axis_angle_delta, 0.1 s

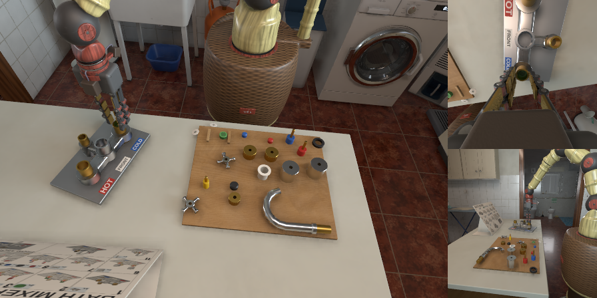R 437 -392 109, -1 1 -100, -19 -98 -1, 31. Camera 952 -96 686, -60 1 -80, -5 100 5

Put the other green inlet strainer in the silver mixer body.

position: 0.0 0.0 0.0; rotation: -0.77 -0.63 0.05 0.1; gripper: 3.4
